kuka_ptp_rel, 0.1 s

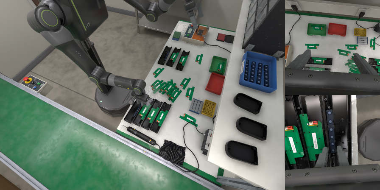R joints 22 1 75 -3 -97 98, 523 -219 795, -1 -7 -100, -100 6 0, 23. L joints 55 15 88 14 -110 12, 698 226 1179, 53 0 -85, 0 -100 0, 110. Torso joints 812. Camera 754 -542 1623, -26 41 -87, 90 44 -6

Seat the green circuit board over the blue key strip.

R: PTP_REL {A1 0.23, A2 0.00, A3 1.05, A4 -0.14, A5 -1.05, A6 -0.51}
